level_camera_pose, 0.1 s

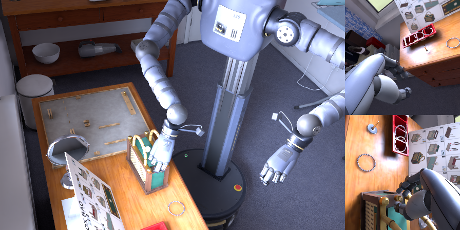R 47 1047 886, -21 95 23, -19 19 -96, 20, tips 16 30 124, 24 64 126, 6 65 125, -10 40 62, -21 40 57. L 410 930 757, 0 100 0, 73 0 68, 21, tips 15 -29 125, 24 -65 125, 6 -65 125, -10 -40 66, -21 -39 59. Base. Camera 1202, 6 67 74, 100 -9 0
R512762472479595523481519404020t500500500i500500500m500500500r500500500l500500500 L603732439500600500573500568021t500500500i500500500m500500500r500500500l500500500 B500500500

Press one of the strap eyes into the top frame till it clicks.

R512759471479595523481519404021t499500500i500500499m501501500r500499502l500500502 L602732439500600500573500568021
